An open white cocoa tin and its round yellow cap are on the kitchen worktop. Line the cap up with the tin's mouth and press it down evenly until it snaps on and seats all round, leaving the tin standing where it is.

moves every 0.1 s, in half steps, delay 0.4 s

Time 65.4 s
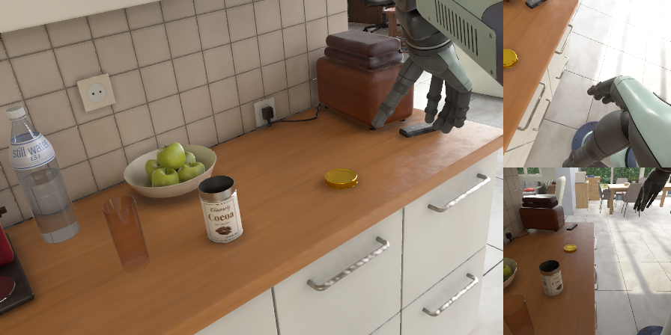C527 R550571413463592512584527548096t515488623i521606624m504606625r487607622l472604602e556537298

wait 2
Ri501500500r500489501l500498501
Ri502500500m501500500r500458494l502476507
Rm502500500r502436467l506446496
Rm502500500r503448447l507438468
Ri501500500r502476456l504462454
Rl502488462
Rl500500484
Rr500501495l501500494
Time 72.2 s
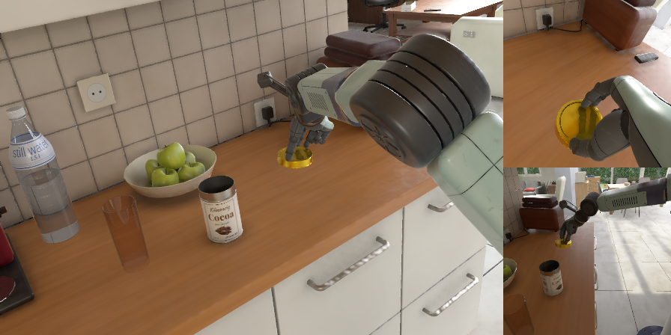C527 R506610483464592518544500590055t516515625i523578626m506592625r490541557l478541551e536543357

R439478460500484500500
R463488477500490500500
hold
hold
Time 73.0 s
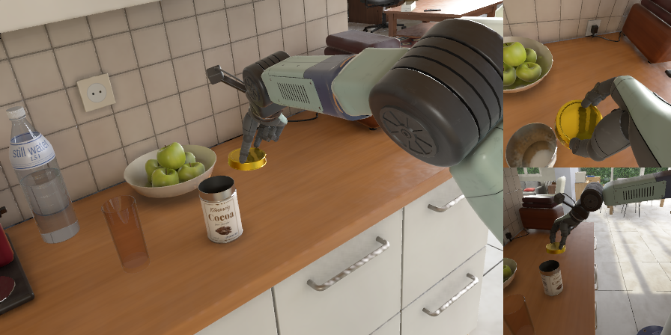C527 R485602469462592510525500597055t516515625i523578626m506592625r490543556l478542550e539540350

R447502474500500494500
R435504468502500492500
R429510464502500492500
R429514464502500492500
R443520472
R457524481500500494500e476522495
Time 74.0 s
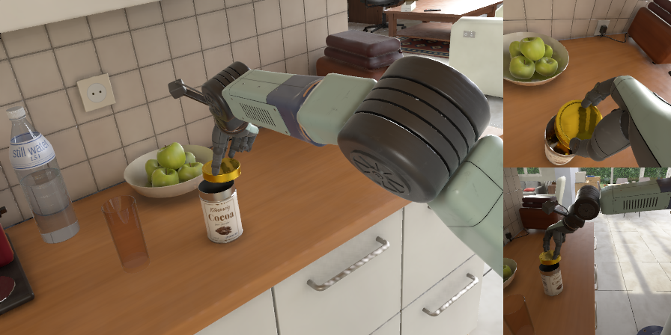C527 R469604461467594511525498597055t516515625i523578626m506592625r490543556l478542550e529547345

R500506500
R500512500
R502520500
R500522500
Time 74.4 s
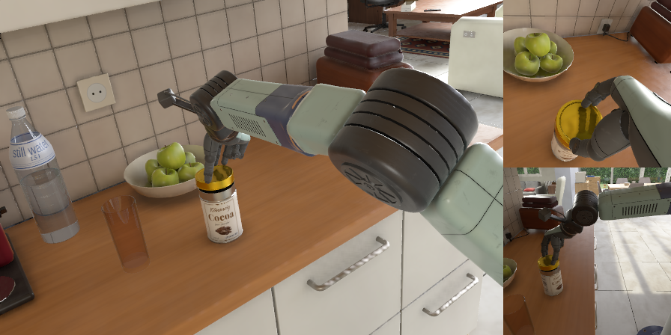C527 R467606460468594511525497597055t516515625i523578626m506592625r490543556l478542550e528548346

R500524500
R500526500
R500528500
hold
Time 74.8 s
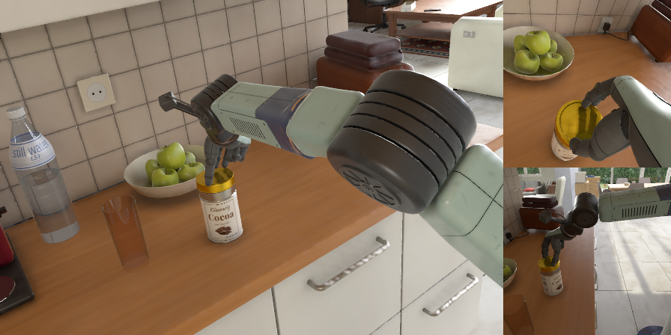C527 R467608461468594511525497597055t516515625i523578626m506592625r490543556l478542550e527548346

hold
hold
R498512498500500498500
R498500496504500498500
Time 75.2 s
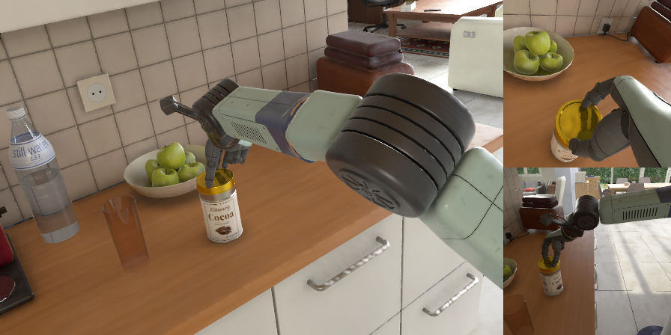C527 R467609461468594513525496597056t517514625i523578626m508592624r490543556l478542550e527549345

R498498496506500498500
R500496500506502500500
hold
hold
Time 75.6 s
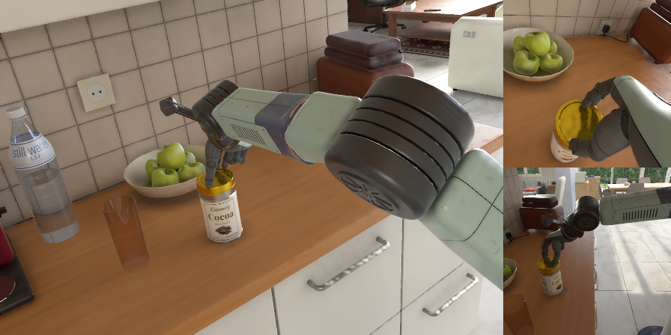C527 R467609461469594514525494597056t517514625i523578626m507592624r490543556l478542550e526549344

hold
hold
R500502500498500500500
R500506500496500500500
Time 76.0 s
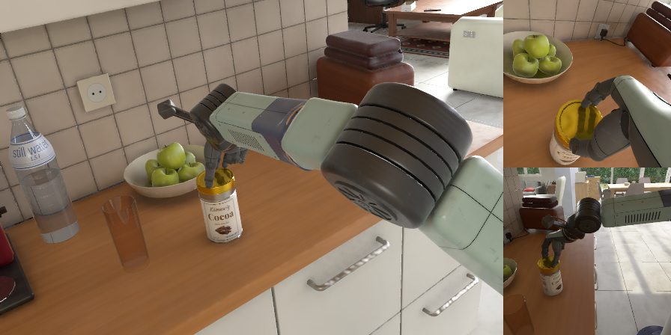C527 R467609461469594517526491596055t516515625i523578626m506592625r490543556l478542550e526550342

R500512502494500500500
R500514504492500500500
R500516502
R500514502494500502500
R500510500
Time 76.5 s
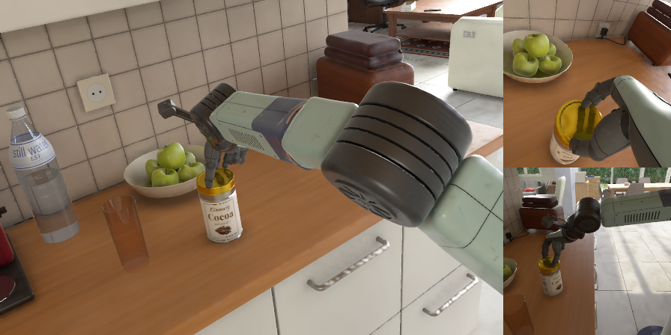C527 R467609461469594515526493596055t516515625i523578626m506592625r490543556l478542550e526550343

hold
hold
hold
hold
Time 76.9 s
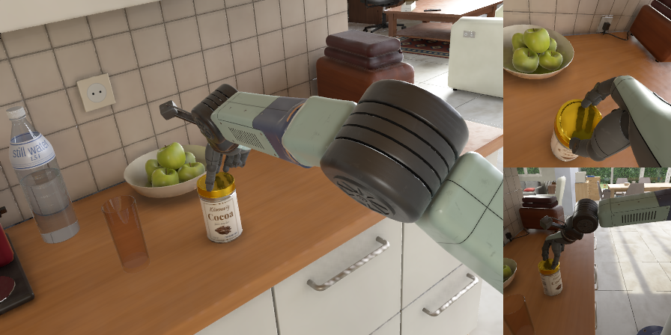C527 R467611461468594512526496597055t517515625i523578626m506592625r490543556l478542550e526550345

Rt499512498l500500501
R502502500t498503500i500506501m500493500r500499502l500500502
R502500500t498490500i501514500m500501500r500499504l501497504
R502498500t498482500i501518500m500504500r500498509l501498506
Rt498481499m500506500l501499504
Rt499487499l500500502
R500490500t500496500r500500502l500500502
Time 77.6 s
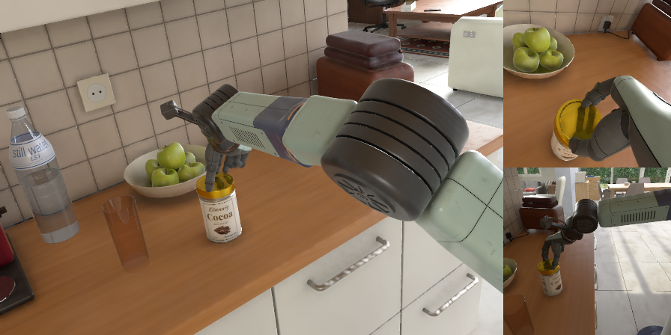C527 R467611461468594512525497597057t517514625i523581626m507592625r490542557l478542552e526550345

R500480500
R500470500t500502500
R500470500l501500501
R500478500l501500501
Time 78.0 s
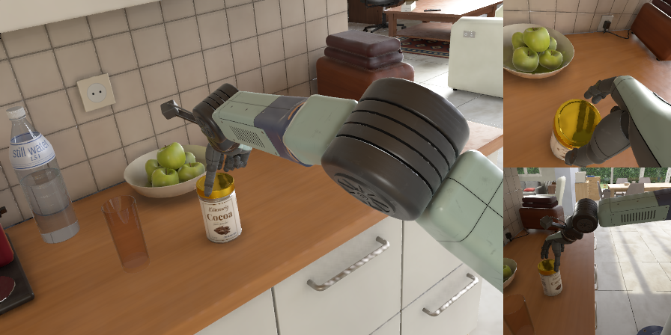C527 R467611461468594512526497597087t515495624i524597626m507597625r490541565l478540557e526550345

hold
hold
Rl500499501
hold
